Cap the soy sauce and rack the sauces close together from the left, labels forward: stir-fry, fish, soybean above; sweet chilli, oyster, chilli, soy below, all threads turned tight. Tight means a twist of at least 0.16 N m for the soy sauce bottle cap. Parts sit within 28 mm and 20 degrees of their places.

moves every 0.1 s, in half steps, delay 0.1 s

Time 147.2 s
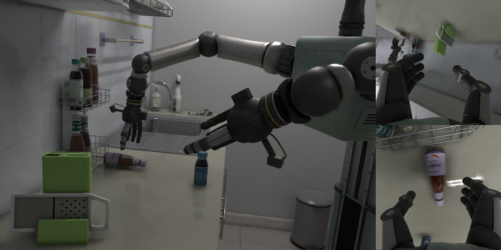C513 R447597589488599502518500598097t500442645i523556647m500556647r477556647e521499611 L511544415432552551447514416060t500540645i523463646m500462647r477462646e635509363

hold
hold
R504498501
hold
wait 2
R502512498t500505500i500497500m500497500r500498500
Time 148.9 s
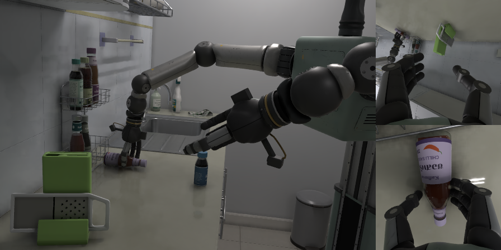C513 R447616588488599500517502598051t500459645i523529647m500528647r477530647e519509609 L511544415432552551447514416060t500540645i523463646m500462647r477462646e635509363

Rt500499500m500495500r500494500
Rm500501500r500494500
Rt500510498i500491498m500493498r500496498
Rt500523495i500484497m500488496r500491497
Rt500531491i500480495m500483494r500488495
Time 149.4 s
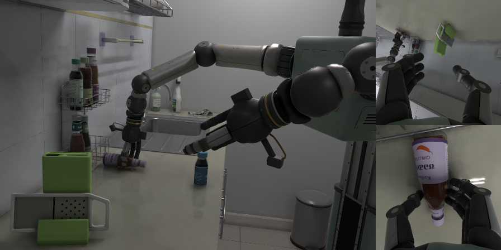C513 R447616588488599500517502598045t500463645i523528646m500525647r477519646e519509609 L511544415432552551447514416060t500540645i523463646m500462647r477462646e635509363

Ri500484496m500482494
Ri500482496m500480494r500490497
hold
hold
hold
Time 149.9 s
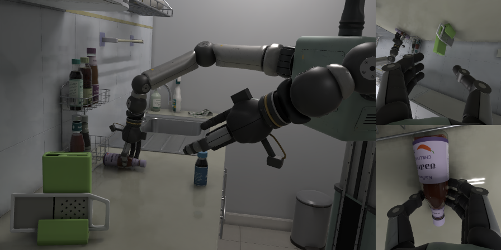C513 R448616588488599500517502598042t500465645i523527647m500524647r477517645e519509609 L511544415432552552447514416060t500540645i523463646m500462647r477462646e635509363

R502496502
hold
hold
R504496501
hold
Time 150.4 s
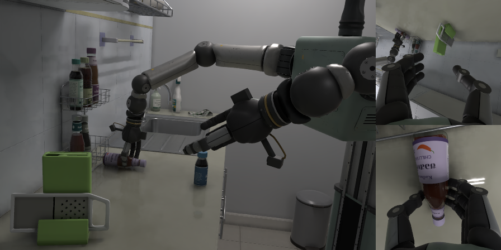C513 R447616588488599500517502598042t500465645i523527647m500524647r477517646e519509609 L511544415432552551447514416060t500540645i523463646m500462647r477462646e635509363

R502490500
R502480500
R504468501496504501500
R508456501492508501500
R516454502484516502500
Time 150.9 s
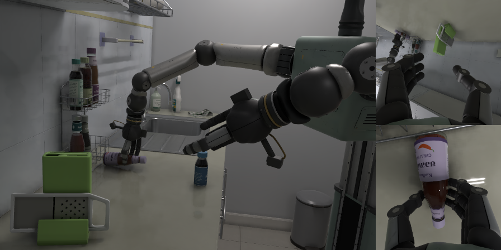C513 R448611589487599499519504598042t500465645i523527647m500524647r477517645e521506612 L510544415432552552447514416060t500540645i523463646m500462647r477462646e635509363

R520456499473526504500
R528462502467532503500
R528468502465534503500
R528472502463536503500
R526474500463536505500
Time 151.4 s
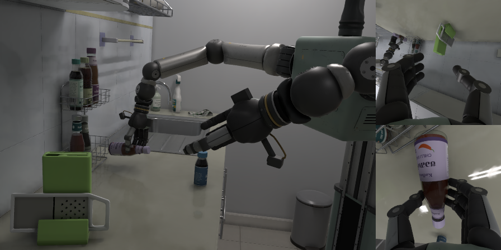C513 R454602588482596477543529585042t500465645i523527647m500524647r477517645e535507628 L511543415432552552447514416060t500540645i523463646m500462647r477462646e635509363

R524476500463538505500
R524478501463538503500i500482494
R520480501463536505500
R518484501463536505500
R516484500463536505500
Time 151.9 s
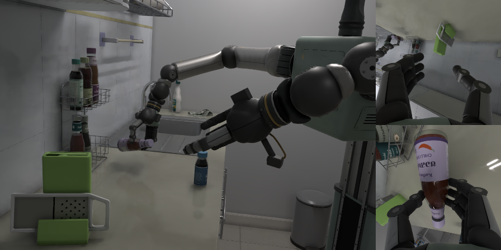C513 R459597588467582454566555551042t500465645i523527647m500524647r477517645e554512641 L511544415432552552447514416060t500540645i523463646m500462647r477462646e635509363

R512486502463536505500
R508490503463536505500
R506494503465536505500
R502496500465538507500
R500496500465538507500
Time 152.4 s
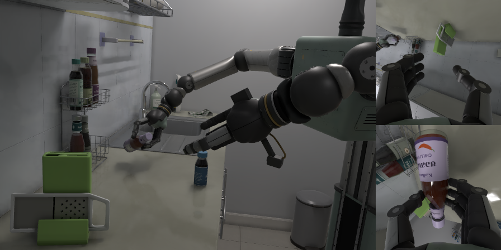C513 R460595588447563443574567505042t500465644i523527647m500524647r477517645e566514646 L511544415432552551447514416060t500540645i523463646m500462647r477462646e635509363

R498496500465536507500
R496496499465536507500
R496494499463536507500
R496494497463538507500
R498492498465538507500i500481493r500492497
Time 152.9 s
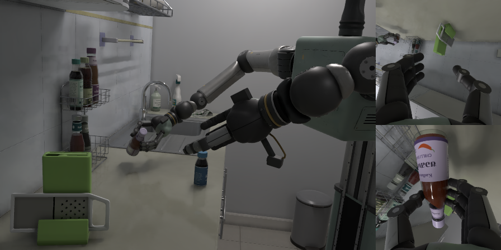C513 R458594588425541447565563457042t500465644i523527647m500524647r477517645e567515646 L510544415432552551447514416060t500540645i523463646m500462647r477462646e635509363

R501490496465536507500
R503488494465536507500
R505488497463536507500
R505488495463536507500
R505490497463536505500
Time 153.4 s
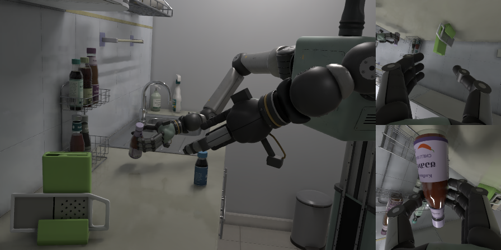C513 R458592588409522465541544420042t500465644i523527647m500524647r477517645e560520643 L510544415432552551447514416060t500540645i523463646m500462647r477462646e635509363

R503492496463536503500
R503496496463536503500
R500500498465536503500
R498502500467534501500
R496504499474530500500
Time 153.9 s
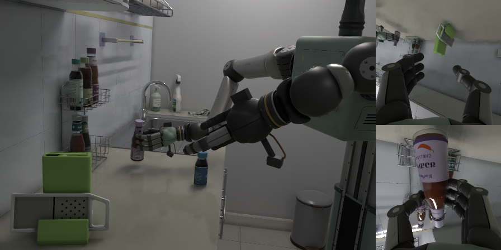C513 R457592588401513492510513401042t500465644i523526646m500524647r477517645e550528637 L510544415432552551447514416060t500540645i523463646m500462647r477462646e635509363

R498502498482522501500
R500500498490512503500
R500496500496504501500
hold
hold
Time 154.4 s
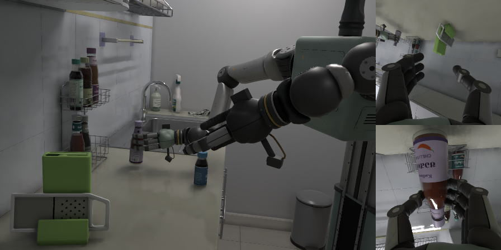C513 R456593588401512503497501400042t500465644i523526646m500524647r477517645e547532634 L510544415432552551447514416060t500540645i523463646m500462647r477462646e635509363

hold
R500502498500502498500
R498506498500504498500
R495512495499506496500
R495516495499506496500
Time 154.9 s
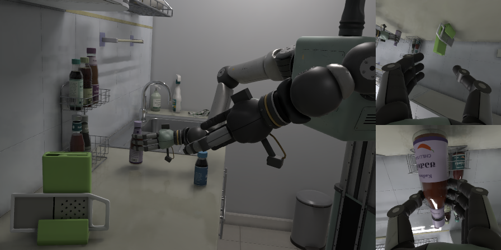C513 R456595588401514505495501400042t500465644i523526646m500524647r477517645e546533633 L511544415432552551447514416060t500540645i523463646m500462647r477462646e635509363

R499516496500504498500
R502514500500502498500
R502508498
R502502500
hold
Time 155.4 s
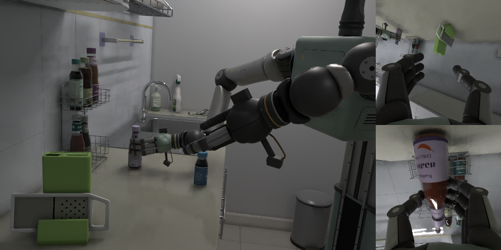C513 R455598587402516508492500400042t500465644i523526646m500524647r477517645e544535631 L511544415432552551447514416060t500540645i523463646m500462647r477462646e635509363

hold
hold
Rt500514497i500490497m500490497r500496499
Rt500501500i500500501m500499500r500499500
R502498500t500499500i500501500m500501500r500501500
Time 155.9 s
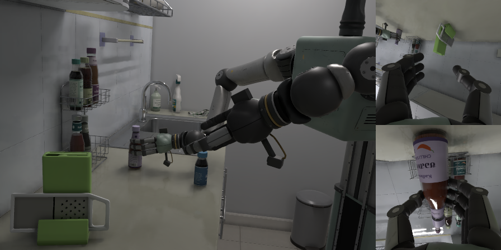C513 R455598587402516508492500400042t500464644i523527646m500524647r477517645e544535631 L511544415432552552447514416060t500540645i523463646m500462647r477462646e635509363

hold
Ri500501500m500501500r500502500
R502496500t500500499i500501500m500501500
R506494501t500496500i500505500m500505500r500505500
R514494500t500491500i500510499m500512499r500513500
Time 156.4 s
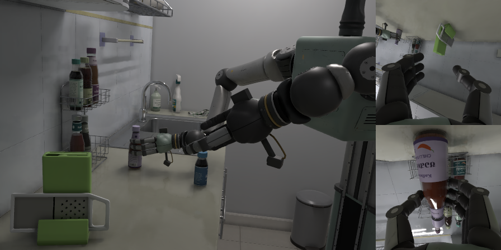C513 R455598587402516508492500400048t500461644i523529647m500527647r477520645e545535631 L511544415432552552447514416060t500540645i523463646m500462647r477462646e635509363

R530496500t500488500i500513500m500515499r500520501e512510504
R546496501t500491500i500511500m500513499r500519501e523516509
R561496501t500496500r500513501e531518513
R564496501t500500501i500503500r500507500e531520511
R555498500t500502500m500501500e527520508
